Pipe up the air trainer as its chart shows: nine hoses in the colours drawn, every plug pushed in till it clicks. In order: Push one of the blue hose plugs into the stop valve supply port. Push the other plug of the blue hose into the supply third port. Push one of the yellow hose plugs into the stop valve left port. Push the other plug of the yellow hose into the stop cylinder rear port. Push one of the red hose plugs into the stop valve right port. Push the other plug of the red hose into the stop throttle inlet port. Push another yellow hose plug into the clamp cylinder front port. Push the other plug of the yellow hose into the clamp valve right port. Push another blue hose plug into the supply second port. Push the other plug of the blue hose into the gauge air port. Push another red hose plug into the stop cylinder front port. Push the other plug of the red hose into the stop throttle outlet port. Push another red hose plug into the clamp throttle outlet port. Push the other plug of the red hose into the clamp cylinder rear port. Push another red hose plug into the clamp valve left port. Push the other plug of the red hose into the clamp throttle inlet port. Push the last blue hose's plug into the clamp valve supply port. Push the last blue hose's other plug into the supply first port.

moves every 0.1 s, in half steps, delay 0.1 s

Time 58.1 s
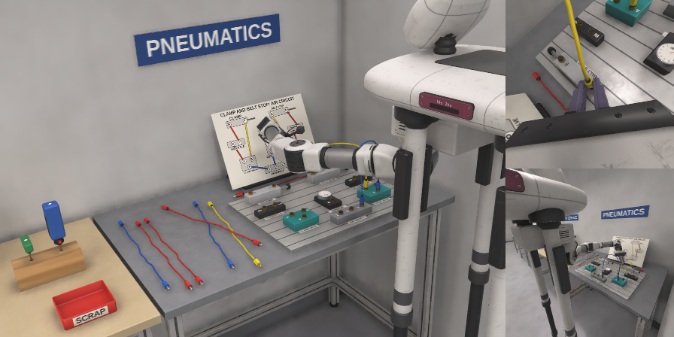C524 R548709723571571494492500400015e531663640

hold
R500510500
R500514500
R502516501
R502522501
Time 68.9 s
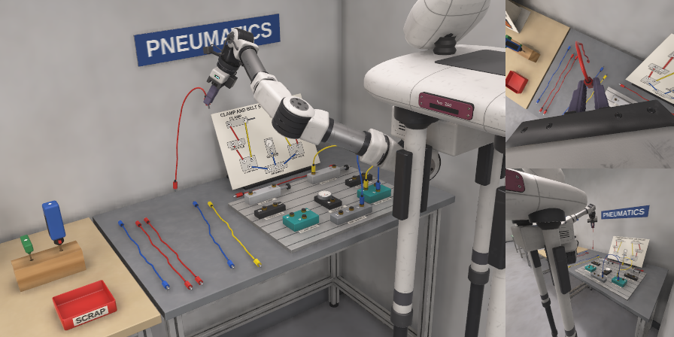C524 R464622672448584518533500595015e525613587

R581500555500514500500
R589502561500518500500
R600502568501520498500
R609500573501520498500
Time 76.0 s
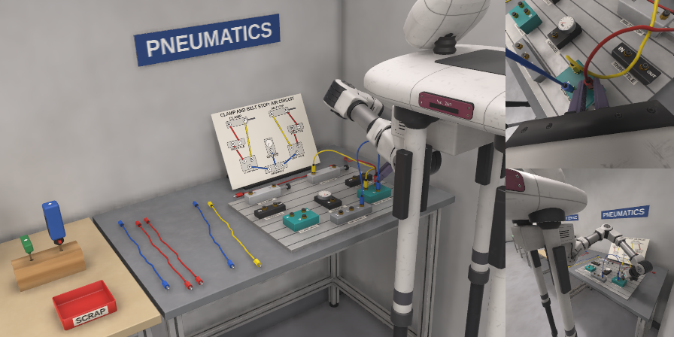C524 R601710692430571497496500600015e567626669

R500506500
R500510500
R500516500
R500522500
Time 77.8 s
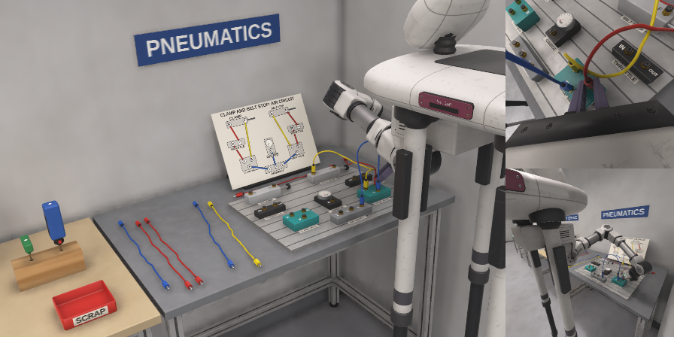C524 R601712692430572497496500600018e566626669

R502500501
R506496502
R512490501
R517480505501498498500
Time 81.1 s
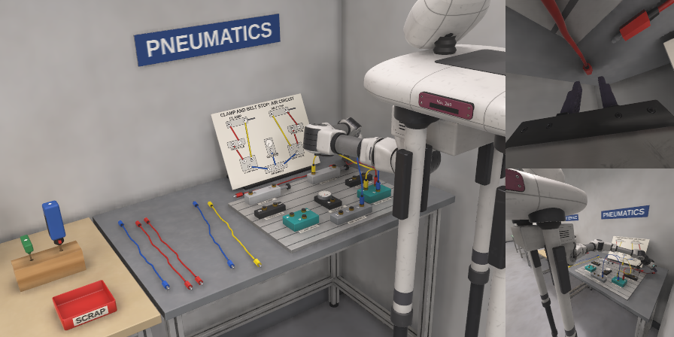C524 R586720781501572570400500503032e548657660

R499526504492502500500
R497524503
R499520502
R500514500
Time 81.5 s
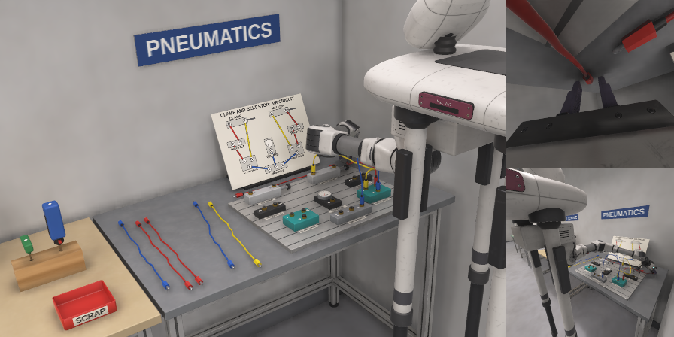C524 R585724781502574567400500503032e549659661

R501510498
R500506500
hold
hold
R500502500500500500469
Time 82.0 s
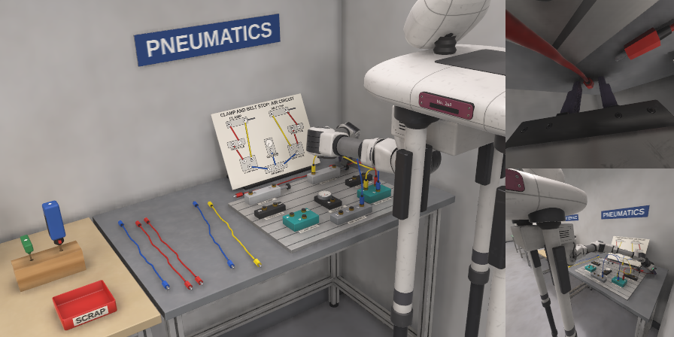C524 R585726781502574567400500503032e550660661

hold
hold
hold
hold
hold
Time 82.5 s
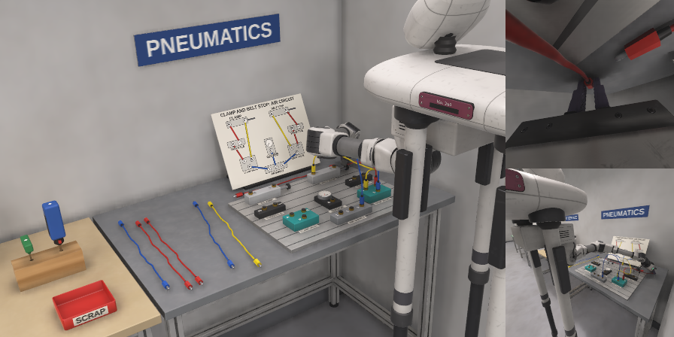C524 R585726781502574567400500503015e549660661

R500498500
R500492500
R499482502
R499472502
R500476500
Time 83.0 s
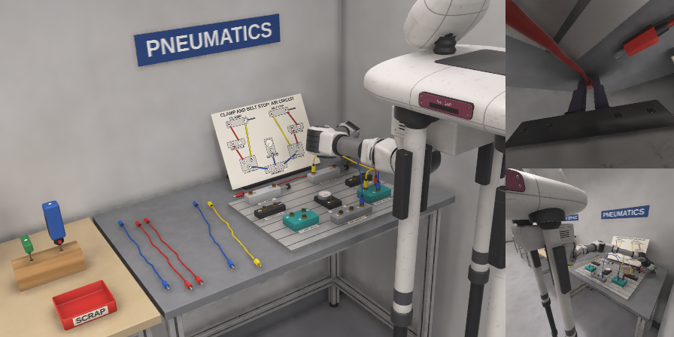C524 R585724781502574567400500503015e549659661

hold
R500498500
hold
hold
R498492499
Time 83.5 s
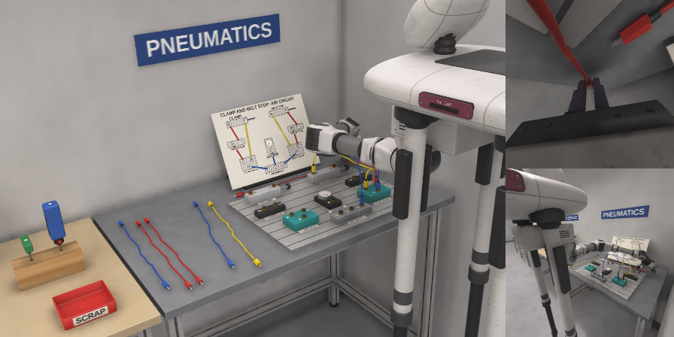C524 R586721781502574567400500503015e549657661

R497482497498502499500
R490468491489506501500
R482454481479512503500
R471440468465520505500
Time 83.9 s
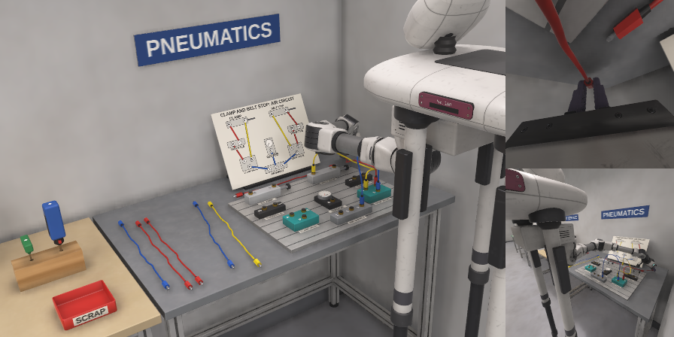C524 R584716780504578563400499506015e548652660

R465434453455526507500
R464436432443534514500
R470446411433542519500
R487460395427546526500
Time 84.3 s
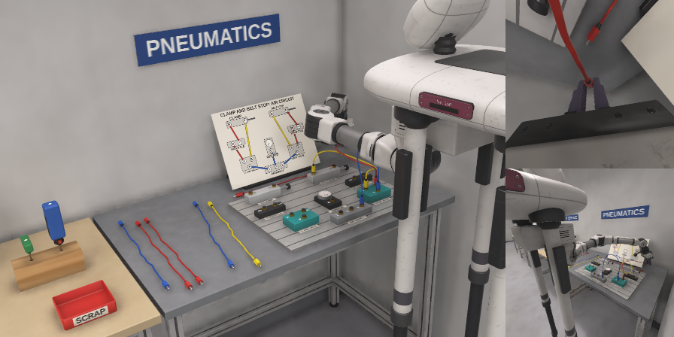C524 R577703768507595531404498528015e551642663

R503474389427546532500
R524488388432544538500
R540498390440542540500
R549506403450536539500e552478524
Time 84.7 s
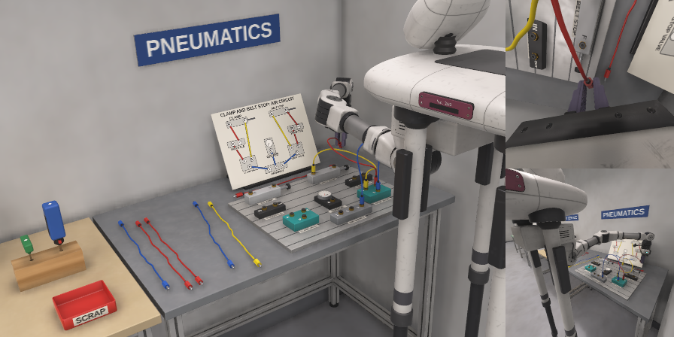C524 R579698745487598483419500558015e562635669

R546512421460530533500e550480522
R538514442472520526500e542478513
R528514458483512516500e531478508
R515512473492506508500e514484502
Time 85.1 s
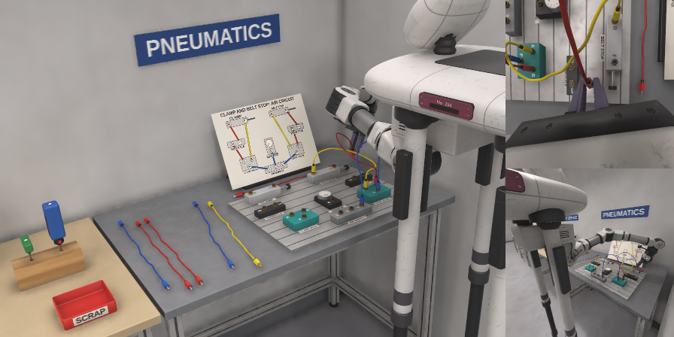C524 R588700730462586465432500573015e571631672

R507510483
hold
hold
hold
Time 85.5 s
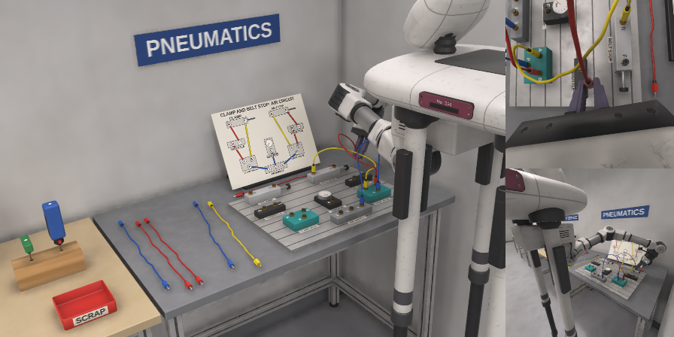C524 R590702727460584463433501574015e571630672

hold
hold
R497508495497494505500
R493514486493490511500
R490520475488484515500
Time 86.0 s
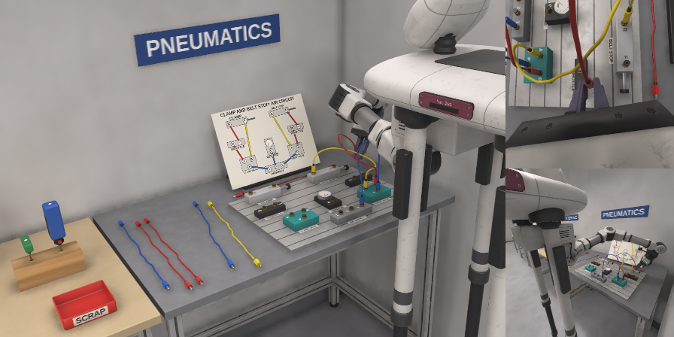C524 R589704725458582460430500572015e572631673

R486522465483480518500
R484518459481482516500
R483512456484486512500e498504499
R487506463490490508500e499490498
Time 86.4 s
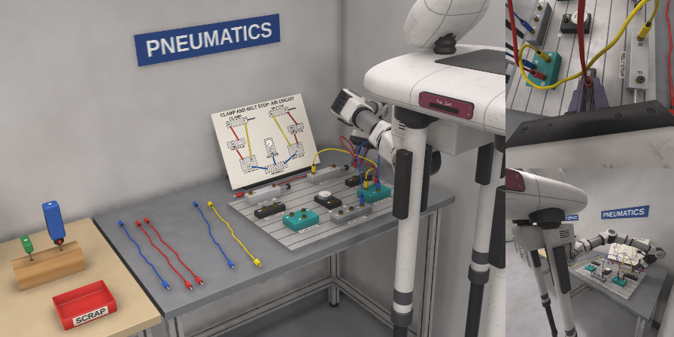C524 R587707719456572446423500563015e573635674

R492502477495492505500e501490498
R496500491e501492498
hold
hold
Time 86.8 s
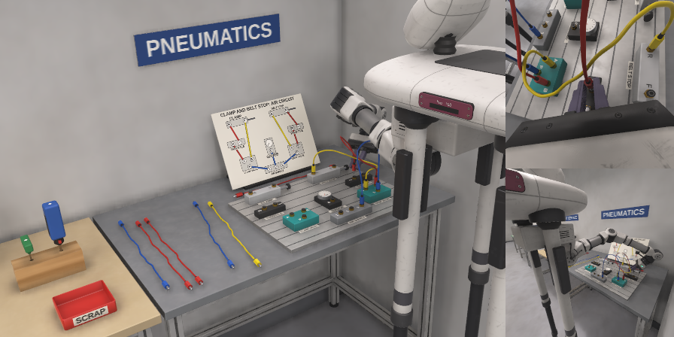C524 R585708714456569442420500560015e573633674

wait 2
R502506501
R506512502
R504514501
R502514501
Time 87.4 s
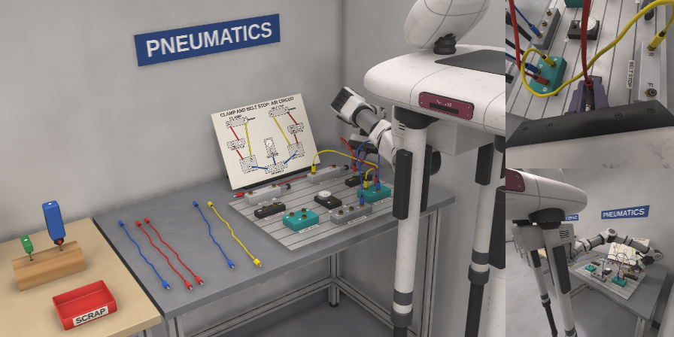C524 R586709714456569442420500560015e573634674

R500514500
R500514500
hold
hold
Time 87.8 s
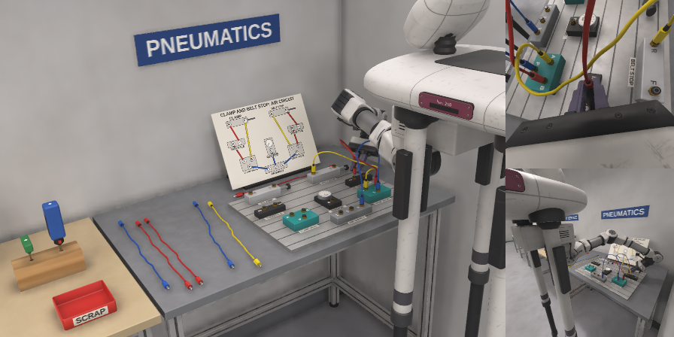C524 R586712714456568442420500560015e574636675

hold
R500510500
R500514500
R500518500
R502522501
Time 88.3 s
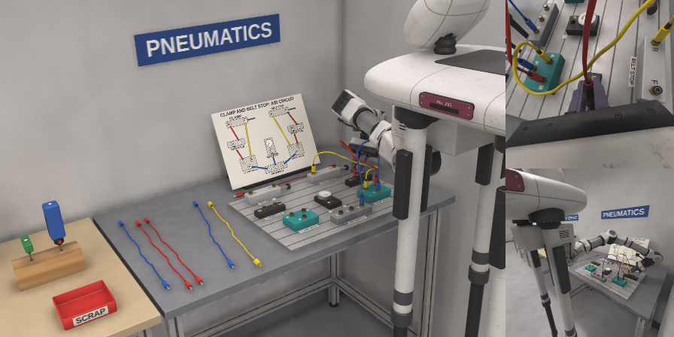C524 R586712714456568442420500560015e574636675

R502528501
R500532500
R500526500
R500518500
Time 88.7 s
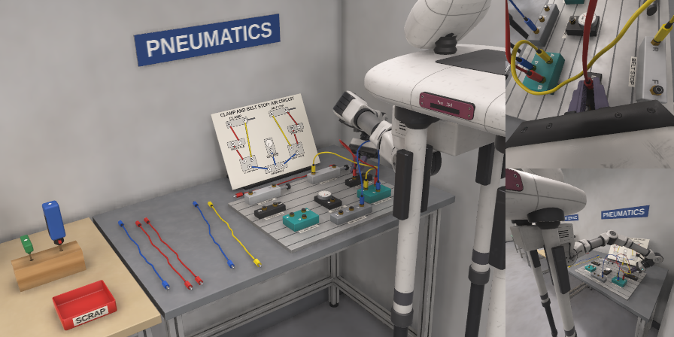C524 R586713714455567441420499560015e575638676

R500510500
R500504500
hold
hold
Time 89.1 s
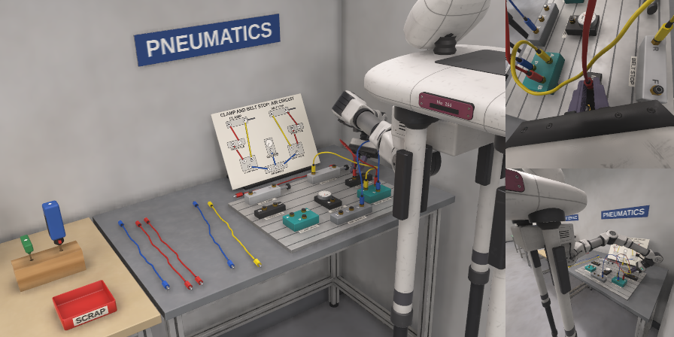C524 R586713714456568441420500560015e574637675

hold
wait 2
R502510501
R502518501
R502530501
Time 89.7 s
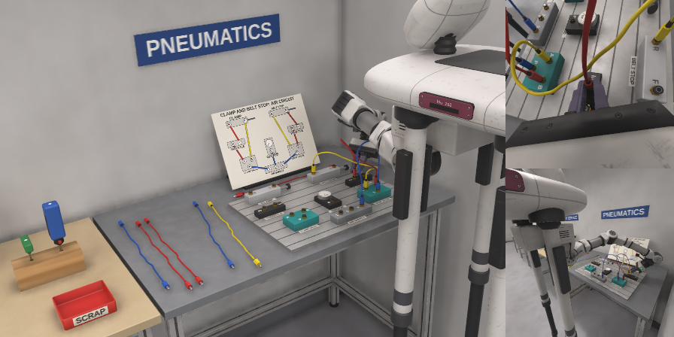C524 R586713714456568441420499560015e574637675

R500536500
R500526500
R502510501
R502502501
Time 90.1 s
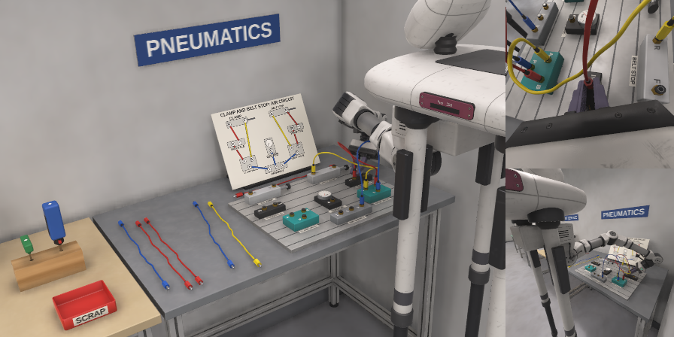C524 R585714714455567441420499560015e575638675

R502496501
R502494501
hold
hold
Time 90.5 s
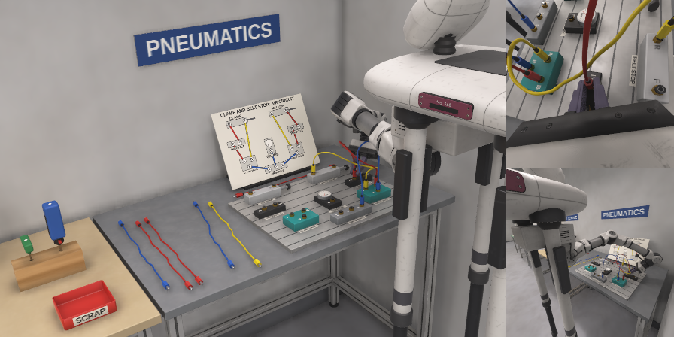C524 R585714714456569442420500560015e573637675

R502498501500500500517
R502500501
hold
hold
R503496505
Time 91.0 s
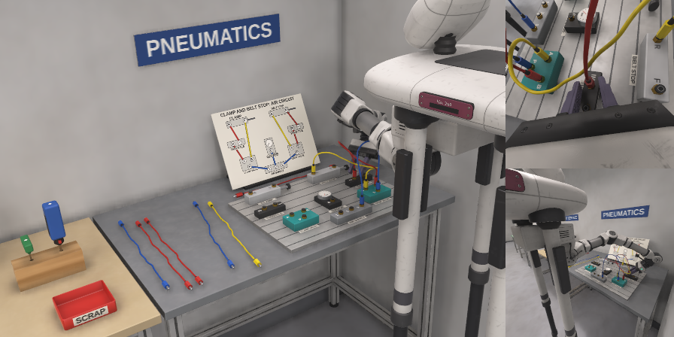C524 R586714714456569442420500560032e574637675

R506490510
R508480517
R506470524502498499500
R493458535507494496500
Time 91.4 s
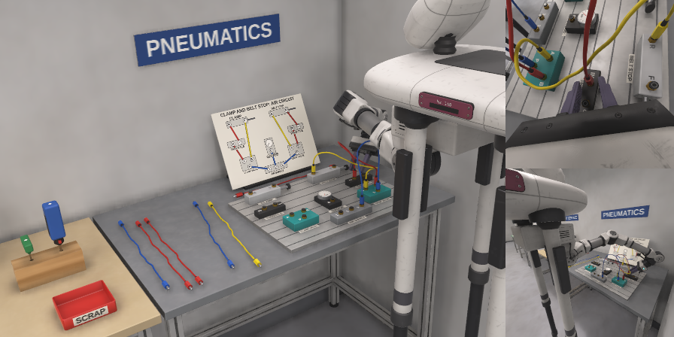C524 R587710718457569442420500559032e576636676

R477448541510490492500
R453440545515488490500
R432436546522484487500
R413434547527480484500
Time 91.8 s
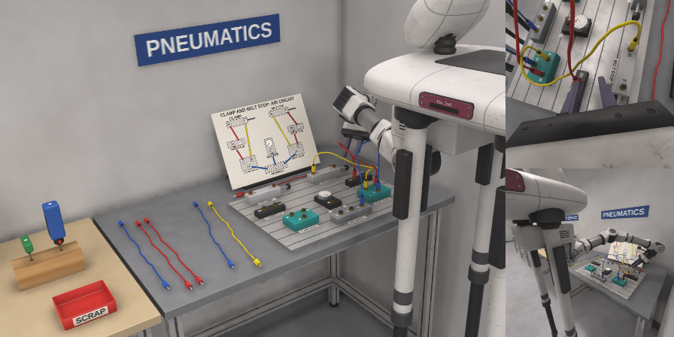C524 R578697727468578447414500552032e573632673

R403434547529480485500
R397438543529480485500
R397444539530478487500
R391454527530478489500
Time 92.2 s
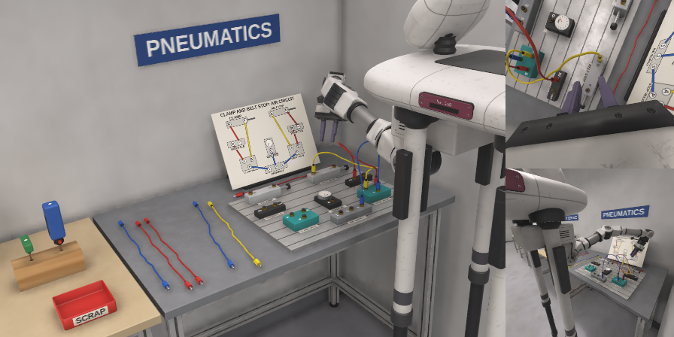C524 R557684736484591462407500537032e565627668

R387464513532478490500
R381478497532478490500
R377486486533478492500
R375494479533480494500
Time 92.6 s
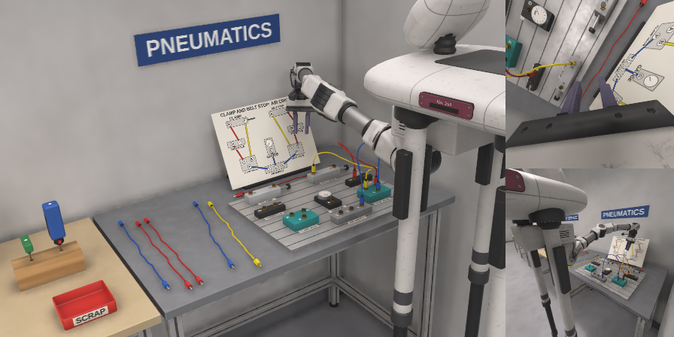C524 R532679736496598482402500522032e551625658

R374498475533480494500e430488428
R373502472533478494500
R373500472534478497500
R375504471533478499500
